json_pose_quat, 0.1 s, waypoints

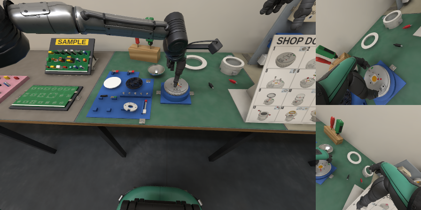R 542 -274 1101, 1 0 -100, 100 0 1, 96, tips 15 -12 123, 21 106 124, 4 106 125, -13 107 122, -28 104 102. L 585 -59 879, -4 2 -100, -97 23 4, 76, tips 15 -1 124, 23 -92 125, 6 -93 125, -10 -40 66, -21 -39 59. Base. Head 3 37. Camera 192 4 1183, 62 4 -78, 4 -100 -1
{"right": {"position": [0.542, -0.274, 1.101], "rotation": [0.003, 0.708, 0.706, 0.001], "gripper": 0.096, "thumb": [0.015, -0.012, 0.123], "index": [0.021, 0.106, 0.124], "middle": [0.004, 0.106, 0.125], "ring": [-0.013, 0.107, 0.122], "little": [-0.028, 0.104, 0.102]}, "left": {"position": [0.585, -0.059, 0.879], "rotation": [0.010, 0.621, -0.783, -0.020], "gripper": 0.076, "thumb": [0.015, -0.001, 0.124], "index": [0.023, -0.092, 0.125], "middle": [0.006, -0.093, 0.125], "ring": [-0.010, -0.040, 0.066], "little": [-0.021, -0.039, 0.059]}, "base": [0.000, 0.000, 0.000], "head": [0.045, 0.652]}

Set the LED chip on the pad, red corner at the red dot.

{"right": {"position": [0.543, -0.273, 1.102], "rotation": [0.009, 0.706, 0.708, 0.003]}, "left": {"position": [0.585, -0.063, 0.879], "rotation": [0.010, 0.516, -0.856, -0.016], "gripper": 0.069, "thumb": [0.015, -0.005, 0.124], "index": [0.023, -0.091, 0.125], "middle": [0.006, -0.091, 0.125], "ring": [-0.011, -0.040, 0.066], "little": [-0.021, -0.039, 0.060]}, "base": [0.000, 0.001, 0.001], "head": [0.046, 0.650]}
